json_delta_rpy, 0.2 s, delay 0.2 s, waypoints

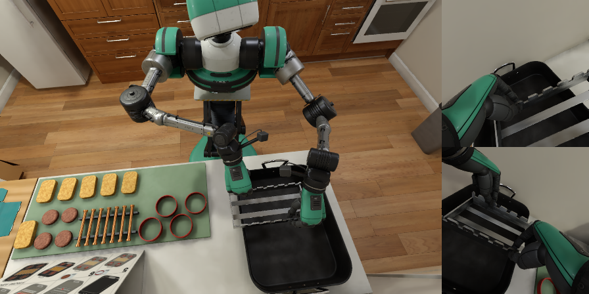R 573 104 167, -4 26 -96, 99 14 -1, 0, tips 15 41 124, 16 54 125, 6 45 63, -10 43 56, -22 42 51. L 667 232 166, 4 -25 -97, -99 -14 0, 0, tips 16 -40 124, 16 -54 125, 6 -45 63, -10 -42 56, -22 -42 51. Base. Camera 814 35 846, -51 -4 -86, -3 100 -2

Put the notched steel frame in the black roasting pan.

{"right": {"position": {"x": 28.3, "y": 60.8, "z": -30.0}, "rotation": {"roll": -0.5, "pitch": -0.4, "yaw": -0.6}, "thumb": {"thumb_x": 1.7, "thumb_y": 17.6, "thumb_z": -7.2}, "index": {"index_x": 3.9, "index_y": -19.0, "index_z": -8.5}, "middle": {"middle_x": 0.0, "middle_y": -0.1, "middle_z": -0.2}, "ring": {"ring_x": -0.1, "ring_y": 0.2, "ring_z": -0.1}, "little": {"little_x": 0.3, "little_y": 0.0, "little_z": -0.1}}, "left": {"position": {"x": 28.3, "y": 60.8, "z": -30.0}, "rotation": {"roll": -0.6, "pitch": 0.1, "yaw": -0.9}, "thumb": {"thumb_x": 1.6, "thumb_y": -20.7, "thumb_z": -8.8}, "index": {"index_x": 3.8, "index_y": 18.4, "index_z": -8.3}, "middle": {"middle_x": 0.0, "middle_y": 0.0, "middle_z": -0.1}, "ring": {"ring_x": 0.7, "ring_y": 0.6, "ring_z": 0.2}, "little": {"little_x": 0.7, "little_y": 0.8, "little_z": 0.7}}, "base": {"forward": 0.0, "left": 0.1, "turn_left": 0.0}}
